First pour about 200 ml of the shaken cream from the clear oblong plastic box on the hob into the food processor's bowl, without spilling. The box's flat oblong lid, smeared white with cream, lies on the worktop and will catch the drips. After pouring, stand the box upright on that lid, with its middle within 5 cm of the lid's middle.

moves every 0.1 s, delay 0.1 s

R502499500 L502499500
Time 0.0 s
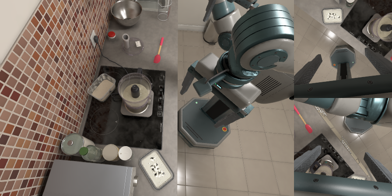C564 R577607385500600500564500424128e560565463 L544604295500600500435500576128e627556290

hold
R501499500500501500500
R500499500499502500500
R499499500498504500500
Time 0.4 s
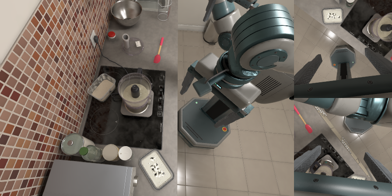C564 R577607385500600500564500423128e559566463 L544604295500600500435500576128e627556290

R497498501498505500500e502504506
R495498501497507500500
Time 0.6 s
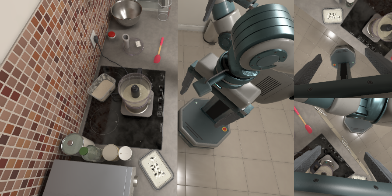C564 R577607385500600499563499422128e560566464 L544604295500600500435500576128e627557290

R493497502496509500500e504506511
R491497502495511500500e504507513
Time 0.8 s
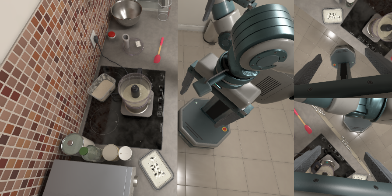C564 R576607385501600497560498420128e560567466 L544604295500600500435500576128e627557290

R489497502495512500500e505508515
R487497503494514500500e506509516
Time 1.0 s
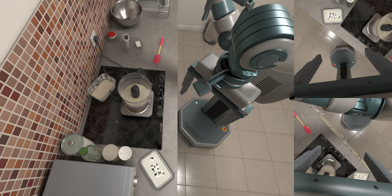C564 R574607385500600495555495417128e561568468 L544604295500600500435500576128e627556290

R485497503493515500500e506511517
R483497504492517499500e506514520
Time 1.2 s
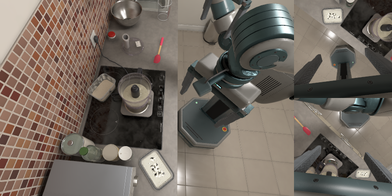C564 R572607386500600492549493413128e562569471 L544604295500600500435500576128e627557290

R481497505492518498500e506516521
R479497507491520498500e506518522
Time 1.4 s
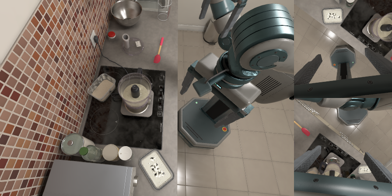C564 R569606387500599487541489409128e563572474 L544604295500600500435500576128e627556290

R477497508491521498500e506519522
R475498509490522497500e506521523
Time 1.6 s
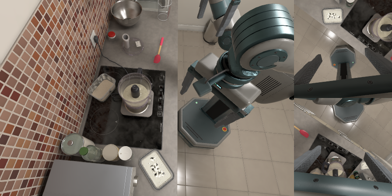C564 R565606388500599483531484406128e565575477 L544604295500600500435500576128e627557290

R473499509490522496500e505523523
R471500510489523496500e505525523
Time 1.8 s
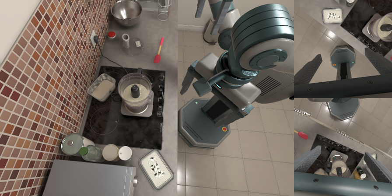C564 R561606389499597478519478404128e566578481 L544604295500600500435500576128e627556290

R470501511489524495500e504528523
R468502512488525494500e503530523
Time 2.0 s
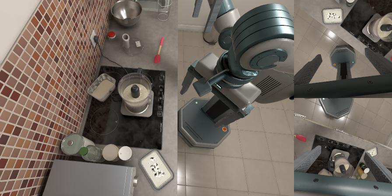C564 R556606391498596472507472404128e567582484 L544604295500600500435500576128e627557290

R467503512488525493500e502532522
R465505513488525492500e500533521
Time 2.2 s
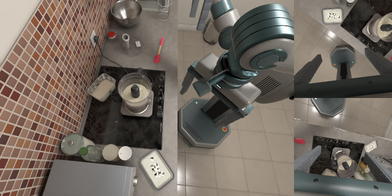C564 R551606393498594466493466406128e567587488 L544604295500600500435500576128e627557290

R464507512488525492500e499535519
R463509512488525491500e497536517
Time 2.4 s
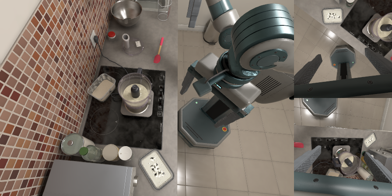C564 R546607395497592460479460411128e567592491 L544604295500600500435500576128e627556290

R462512511488525490500e496538516
R461514509488524489500e494538513
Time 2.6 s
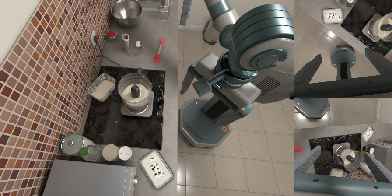C564 R540609397496589454466456417128e567598494 L544604295500600500435500576128e627557290

R461516508488524488500e492537510
R461518505489523487500e490538508
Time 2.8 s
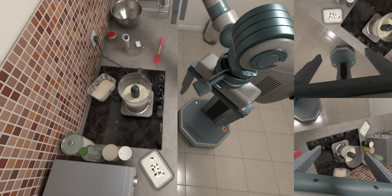C564 R534611399495586449453453426128e566604496 L544604295500600500435500576128e627557290

R461520503489523487500e487539505
R461522500490522486500e485537502
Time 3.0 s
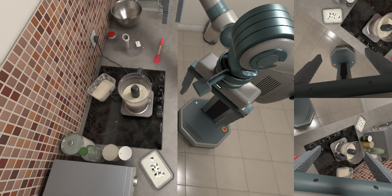C564 R527614400494583444440452435128e564610497 L544604295500600500435500576128e627557290

R462523497491521486500e483536499
R462524494492520486500e481534496
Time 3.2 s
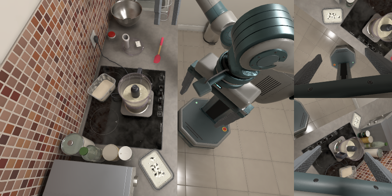C564 R521617400494580440430454446128e562615497 L544604295500600500435500576128e627557290

R463525490492519486500e480534494
R464525486493519486500e478531491
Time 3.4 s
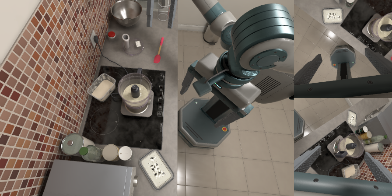C564 R515621399493577437421457456128e559621497 L544604295500600500435500576128e627556290

R465526483494518486500e477527488
R466525480495517486500e475526486
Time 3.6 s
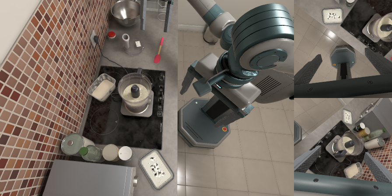C564 R509625397493575434414462466128e556625495 L544604295500600500435500576128e627556290

R468525478496516487500e475522484
R470523475497516487500e475519483
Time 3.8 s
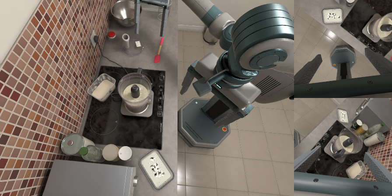C564 R503630394493574433409468475128e552629493 L544604295500600500435500576128e627556290

R471523473498515488500e475513481
R472521472498515488500e476510481
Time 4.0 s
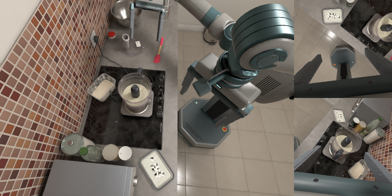C564 R498633391492573432405474483128e548631490 L544604295500600500435500576128e627556290

R474520471499514490500e477507480
R475518471500514490500
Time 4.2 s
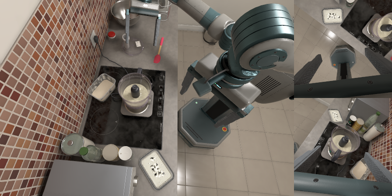C564 R494637386492573432402480491128e544633487 L544604295500600500435500576128e627556290

R476517471500513492500
R477515471501513492500e479500478 Le497503501
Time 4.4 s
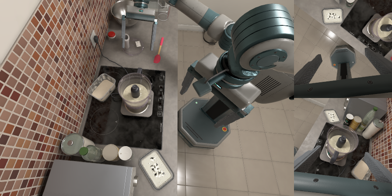C564 R490640382491573432401486498128e541633484 L544604295500600500435500576128e627556290

R478513472501513493500e481496478
R478511473502513494500e482492478
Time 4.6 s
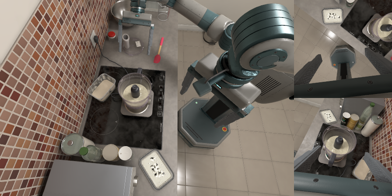C564 R486643378490574433401490504128e538634481 L544604295500600500435500576128e627556290

R478510472503514494500e482487477
R477509473503514495500e482486477
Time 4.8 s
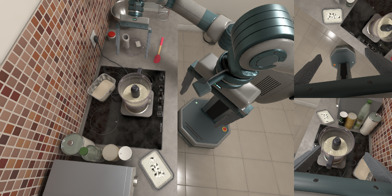C564 R483644374488574434401493510128e535632478 L544604295500600500435500576128e627556290

R479507477503513497500e485484479
R481505481503513498500e488487483
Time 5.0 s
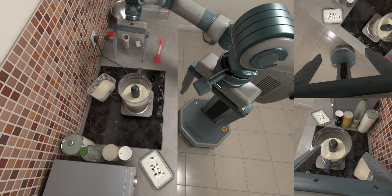C564 R479646370486576437402496517128e533630475 L544604295500600500435500576128e627556290

R483503485503512499500e489485483
R483501487503512499500e491484485
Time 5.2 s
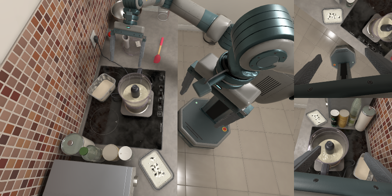C564 R475647367483577439403497523128e531628473 L544604294500600500435500576128e627556290

R484500489503511500500e493483487
R484499490503511500500e493482486
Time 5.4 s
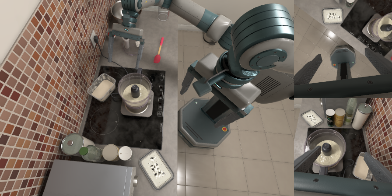C564 R473647365480578441404497529128e530625470 L544604295500600500435500576128e627556290

R485498493503510501500e494483487
R485497494502510501500e495483488
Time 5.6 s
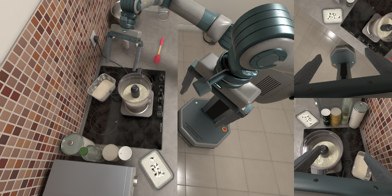C564 R470647364477579444406497535128e529623469 L544604295500600500435500576128e627556290

R486496497502509501500e497485491
R487496498502509502500e497486491
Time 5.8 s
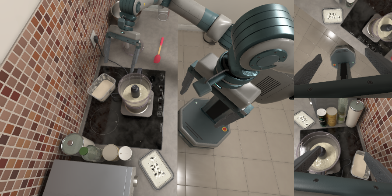C564 R467647363474580446408496539128e528620467 L544604295500600500435500576128e627556290

R489495499502508502500e498488493
R490496499502507502500e498486492
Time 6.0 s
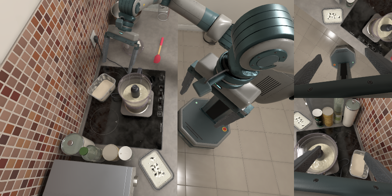C564 R465647363471580448410495544128e528618466 L544604295500600500435500576128e627556290

R491495500501506501500e499488494
R492496500501505501500e499489494
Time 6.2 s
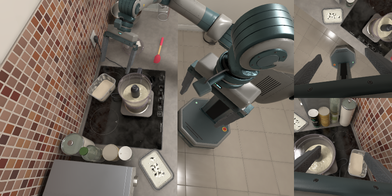C564 R463646363468581450412494547128e528616465 L544604295500600500435500576128e627556290

R494496501501505501500e499492495
R495496501501504501500e500493497
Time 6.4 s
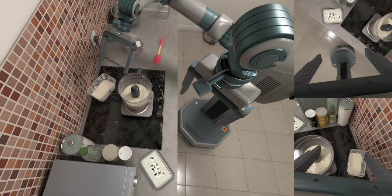C564 R462646363466581451413494549128e528615465 L544604295500600500435500576128e627556290

R497496501501503501500
R498497501
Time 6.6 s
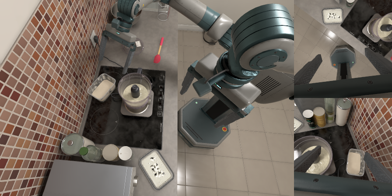C564 R461646363465581453414493551128e528614465 L544604295500600500435500576128e627556290

R500497501500501501500
hold
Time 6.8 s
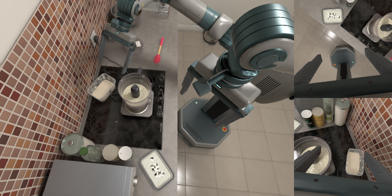C564 R460645363464581453415492552128e528613464 L544604295500600500435500576128e627556290

hold
hold
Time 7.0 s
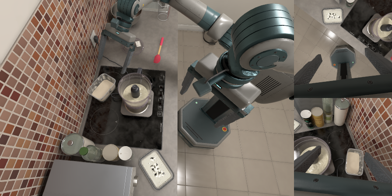C564 R460645363464581453415492552128e528614465 L544604295500600500435500576128e627556290

hold
R502499499
hold
R503498499
R504498499
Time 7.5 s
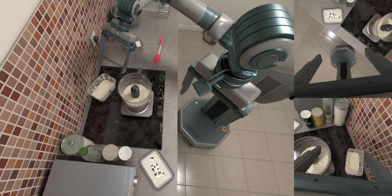C564 R460645363464581453415492552128e528614465 L544604295500600500435500576128e627556290

hold
hold
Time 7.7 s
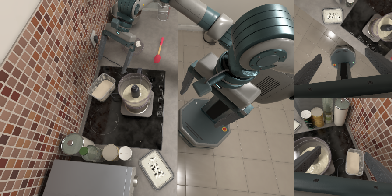C564 R460645363464581453415492552128e528614465 L544604295500600500435500576128e627556290

hold
hold
R499506501500500500486 L507500495e500503492
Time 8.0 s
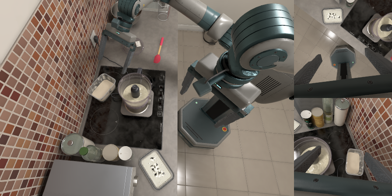C564 R460645363464581453415492552128e528614465 L544604295500600500435500576128e627556290

R494515503500500500473 L512500490e505502484
R485530509 L519499481
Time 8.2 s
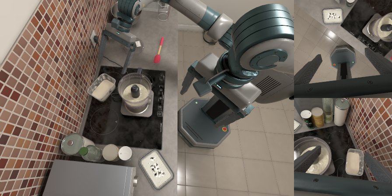C564 R460647364464581453415492552101e528614465 L545604294500600500435500576128e628556288

R476542515500500500486 L524499475
R470552521 L527499471
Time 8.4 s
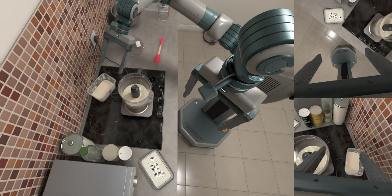C564 R457652365464581453415492552087e528617465 L548604290500600500435500576128e631555284

R469558524500501500486 L529499470
R472563523e500518505 L529499470
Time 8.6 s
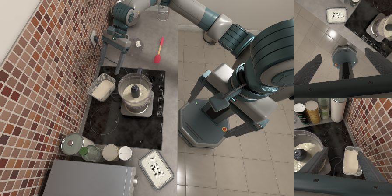C564 R451661369464581453415493552073e528620466 L552604285500600500435500576128e636554280

R478566518500501501487 L529499471e524494479
R486569511 L525499474
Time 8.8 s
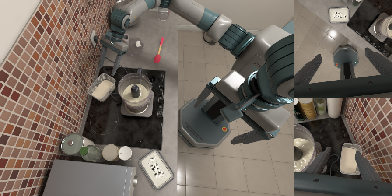C564 R447671372464581453415493553060e528623467 L556604281500600500435500576128e640553276

R494570502500500501486 L520499480
R498569495 L513499488
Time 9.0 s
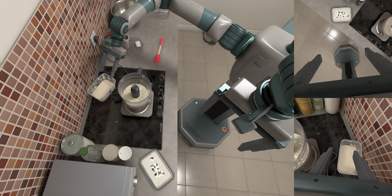C564 R446682373464581454415492553046e528625468 L559604277500600500435500576128e643552273

R499565489
R498552488 L504499498
